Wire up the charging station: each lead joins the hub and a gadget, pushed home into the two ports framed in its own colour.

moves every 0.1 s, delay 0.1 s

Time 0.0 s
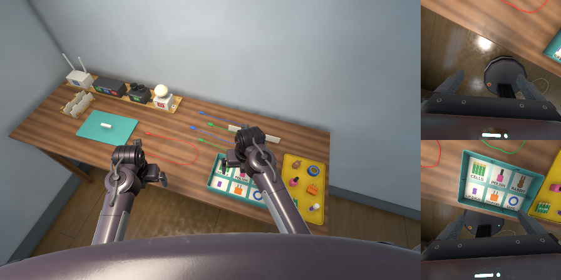C557 R529675328500600500600500504110e557622242 L446678316500600500600500504110e444621225 E498558

R500499499 L500499499
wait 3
Le505500502
R503498499501500500500 L498498499500500500460
R510490500505500500500 L488491499500499500460
R519480500510500501500 L478483500500497500460e509501506
R527470500515500501500 L475481500500486500460e511501508
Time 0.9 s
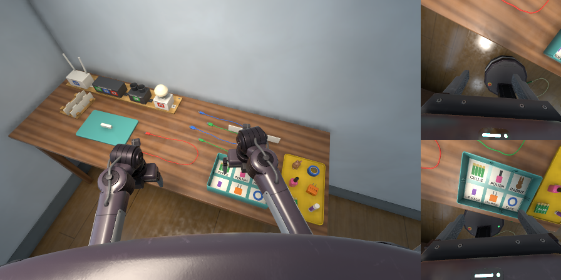C557 R532672328500600505600500504110e560622237 L442676316500600500600500505075e448622226 E498558

R534464501518500501500 L478483500500475500460e507501508
R536462502517500501500 L481485499500471500500
R536462503514500500500 L482487500500470500500
R531467503508500500500 L483488501500469500500
R523475502503500500500 L483488501500469501500
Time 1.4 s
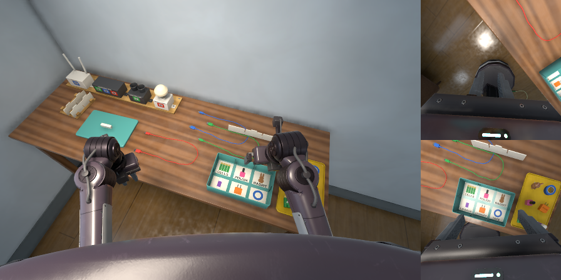C557 R548654329498595532600500504110e561620224 L431668317500600500589500546027e449622229 E498558

R512486501 L482488500500469501500
L483488500500469500500
L484487499500469500500
L484487499500470500500
L484487500500470500500
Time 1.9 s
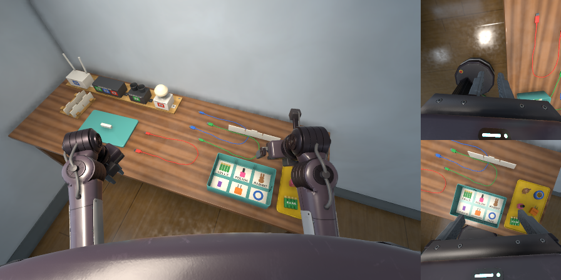C557 R555647330498594534600500504110e556620224 L422661317500600500546500589027e446622231 E498558

L483488500500469500500
L483488500500469500500
L483487500500471501500
L481485500500474501500
L480485500500479500500
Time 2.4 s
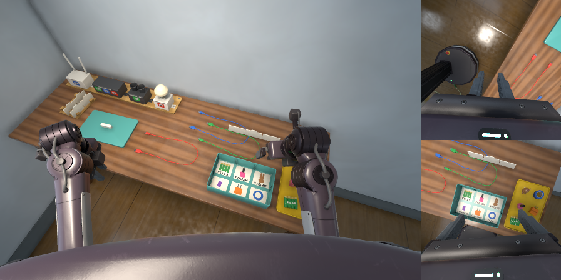C557 R555647330498594534600500504110e556620224 L411654318500600500484500599027e438622235 E498558

L488491499500489500500
L497497499500497500500
hold
hold
hold
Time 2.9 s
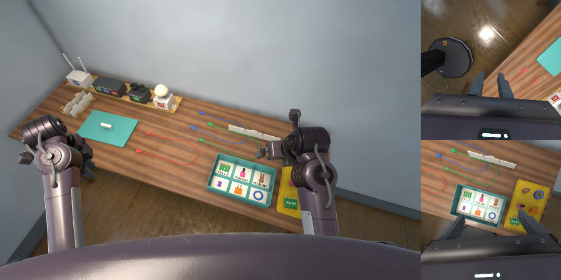C557 R555647330498594534600500504110e556620224 L407651318500600500470500595027e436622237 E498558

hold
L501499498
R501499498
hold
R501499499
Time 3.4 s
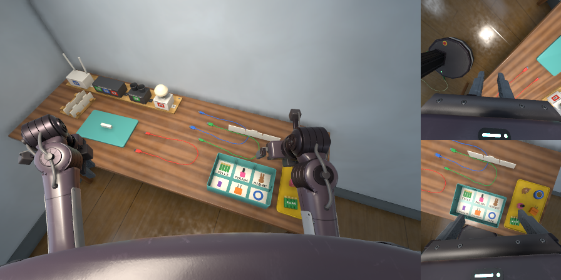C557 R555647330498594534600500504110e556620224 L407651318500600500470500595027e436622237 E498558

hold
hold
B501503497
B504510488
B509520476
B514529464
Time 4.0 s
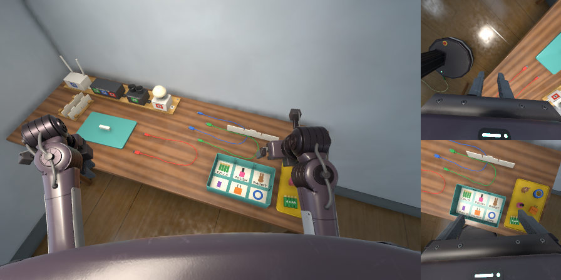C557 R554647330498594534600501504110e556620225 L407650318500600500470500595027e435622236 E498558

B519538454
B522545446
L498500500 B525550439
B527553435
B529555432
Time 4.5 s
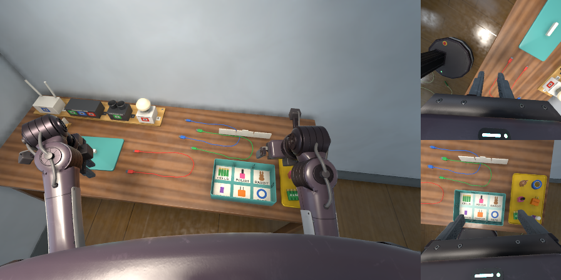C557 R555647330498594534600500504110e556620225 L407651318500600500470500595027e436622238 E498558

B529555431
B528554432
B526552436
B524547442
B521541449
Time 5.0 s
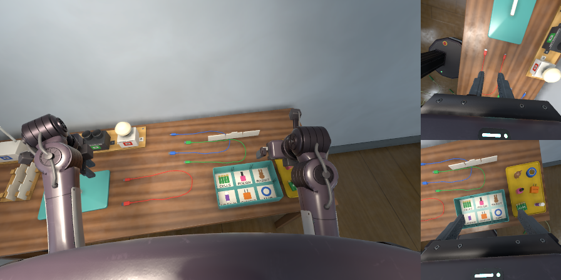C557 R556647330499594534600500504110e557620224 L408651318500600500470500595027e437622237 E498558

B517534458
B512526468
B507516480
B503507492
hold
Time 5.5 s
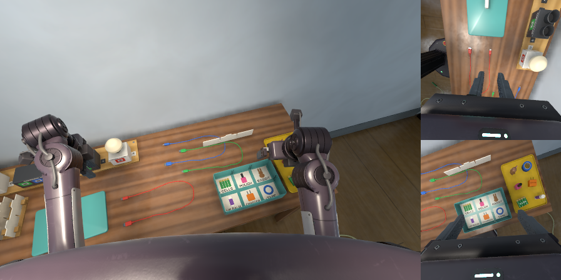C558 R556647329499594534600500504110e557620222 L408651317500600500470500595027e438622235 E498558

hold
hold
hold
hold
hold
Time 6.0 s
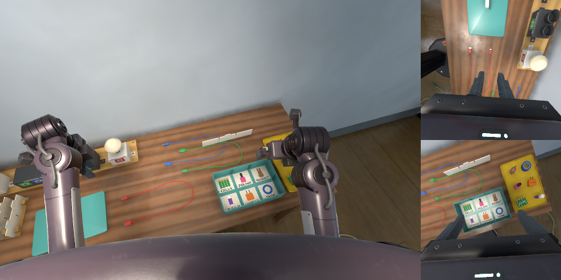C557 R555647330498594534600500504110e556620224 L407651318500600500470500595027e436622237 E498558

hold
hold
hold
hold
R500503499e500503502 L500502499e500503502
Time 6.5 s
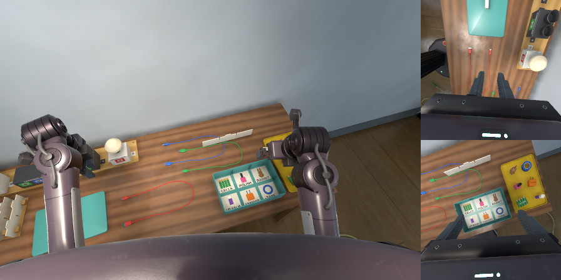C557 R555647330498594534600500504110e556620224 L407650318500600500470500595027e436622237 E498558

R500508499e500509502 L500508499e500509501
R501514499e500516502 L501515499e499515501
R501520499e500520501 L501520499e499519501
R500525499e500521500 L500524499e501521501
R500526499e500521500 L500525499e501521500
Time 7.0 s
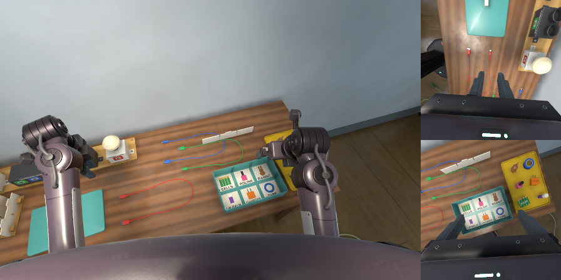C557 R555648330498594534600500504110e556619224 L407651318500600500470500595027e436620237 E498558

R501522499e500521501 L501522499e500520501
R501519499e500521502 L501519499e500520501
R500518499e500521502 L500518499e500520501
R500519499e500521502 L500519499e499520501
R501519499e500521502 L501519499e499520501
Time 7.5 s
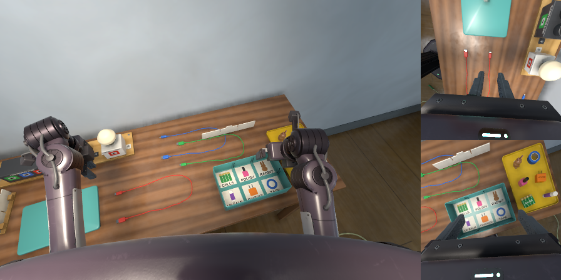C557 R555649330498594534600500504110e556619223 L407652318500600500470500595027e437621236 E498558

R501520499e500521502 L501520499e500520501
R500519499e500521502 L500518499e499520502
R500519499e500521502 L500519499e499520502
R501520499e500521502 L500519500e500520501
R501519499e500520502 L501518499e500520501
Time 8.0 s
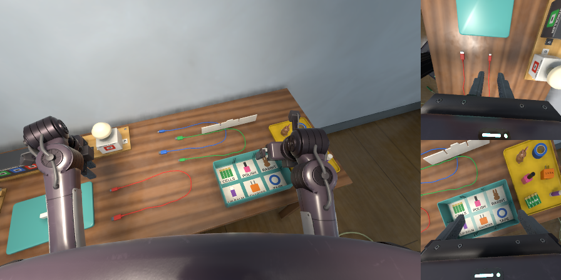C557 R555648330498594534600500504110e556620223 L407652318500600500470500595027e437622236 E498558

R500515499e500521503 L501514499e498520502
R500508499e500516504 L500508499e498515502
L500502499
hold
hold
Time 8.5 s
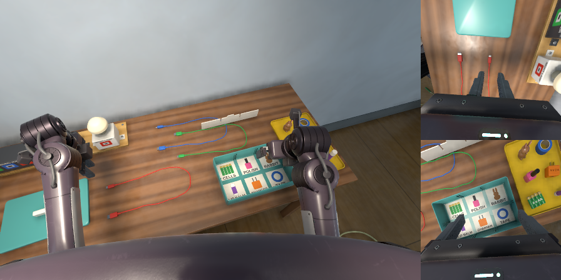C557 R555646330498594534600500504110e556620224 L407650318500600500470500595027e436622237 E498558

hold
hold
E505501
E526503
E558506
E589510
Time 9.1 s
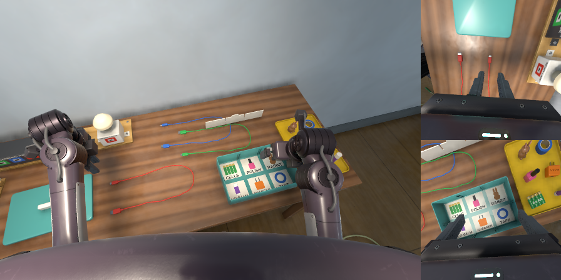C558 R561647326500594534600500498110e555620221 L412650323500600500476500597027e436622241 E501558

E608512
E608512
E589510
E555506
hold
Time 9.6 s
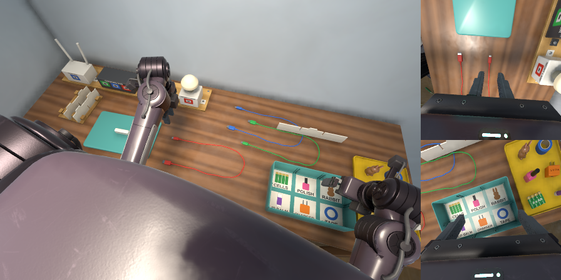C561 R599646285518594529586500448110e541619196 L469649357500600500528500596027e449621273 E531561

hold
hold
hold
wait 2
L501513498502500506500
L503528498505500513500
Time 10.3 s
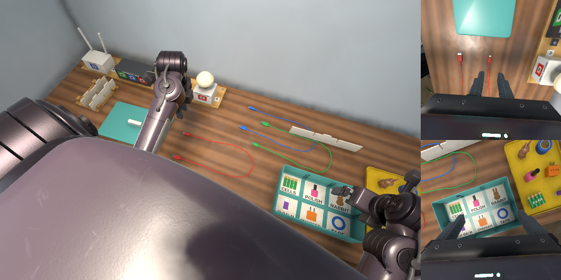C562 R602646279519594528582500443110e539619194 L477650359499600500533500594027e449620276 E534562

L504535498507500519500
L504536497508500522500
L501531496506500516500
L500522497503500507500
L501511498
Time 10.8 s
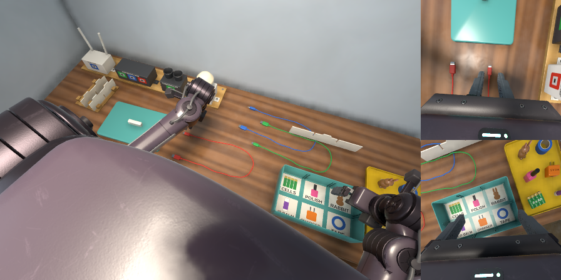C562 R602646279519594528582500443110e539619194 L478668357468594511533500594027e434616286 E534562

L501502499
hold
hold
hold
hold
hold
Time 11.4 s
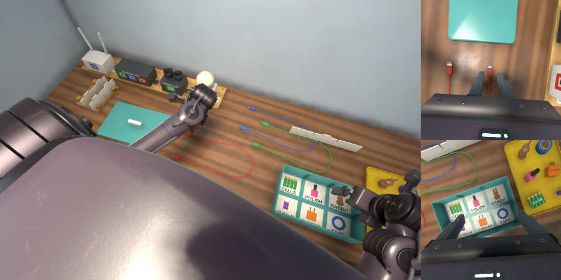C562 R602646279519594528582500443110e539619194 L478670358468594512533500594027e434616286 E534562

hold
L500499500
hold
L500499499
hold
L499504499
L497513499
L496519498
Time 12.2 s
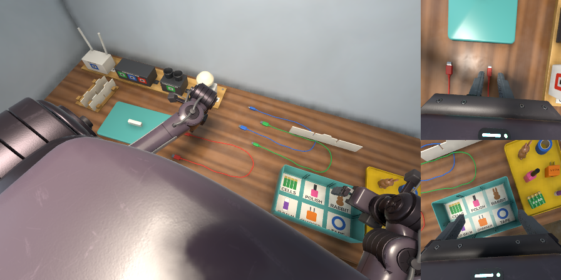C562 R602646279519594528582500443110e539619194 L478671358468594512533500594027e435616285 E534562

L498521499500499500500
L500520499
L501515499
L500508499
hold
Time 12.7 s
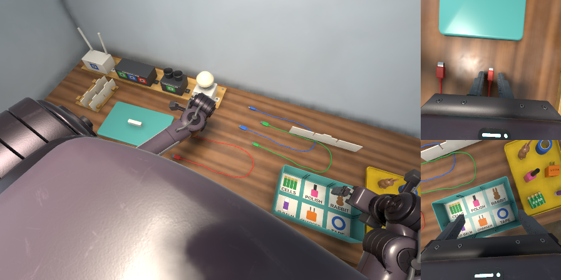C562 R602646279519594528582500443110e539619194 L477682358467594511532500595027e437617284 E534562

hold
hold
L501504499
L501508498
L501505499
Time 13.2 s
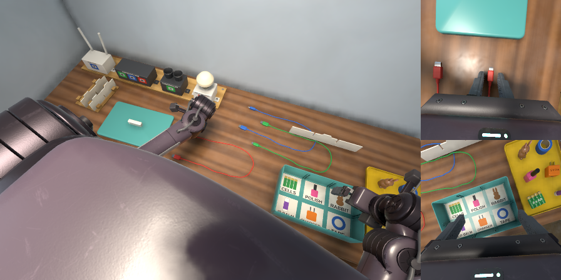C562 R602646279519594528582500443110e539619194 L478684357467594511532500595027e438617284 E534562

hold
hold
hold
L500501499500500500473
hold
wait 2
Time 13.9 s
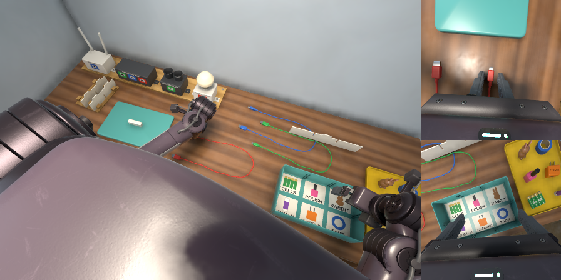C561 R602646280519594528582500443110e539619194 L478684358467594511532500595027e438617285 E534562

hold
hold
hold
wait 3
L500487499500502500500
L501474501500506500500
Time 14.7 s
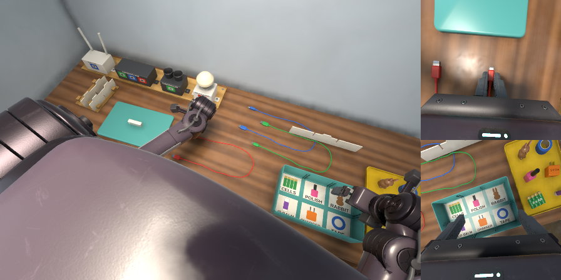C562 R602646279519594528582500443110e539619194 L478683357467594511532500595012e437617285 E534562

R500499499 L501471504500516500500
L501474505500527500500
L503478506500532500500
L504481508500532500500
L505483511500532500500
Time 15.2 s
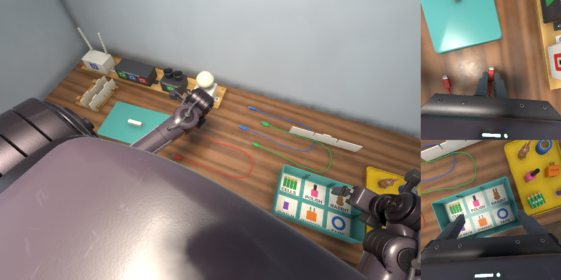C562 R602646279519594528582500443110e539619194 L479669361475594524569500572012e431616281 E534562

L506486513500532500500
L506490515500532500500
L507493517501532500500
L508496518501532500500
L508500518500532500500
